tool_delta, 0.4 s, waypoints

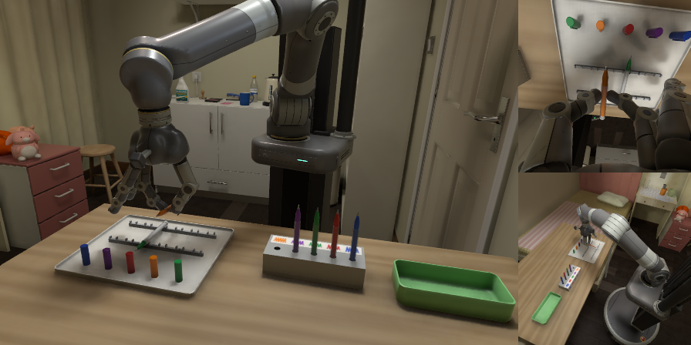R -183 299 666, 5 99 10, -98 3 19, 6, tips 0 -17 175, 30 107 171, 0 13 177, -30 108 170. Camera 406, 1 32 95, 100 -2 0

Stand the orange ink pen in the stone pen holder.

R495472475513525489494t500510497i500500500m500485494r500500500
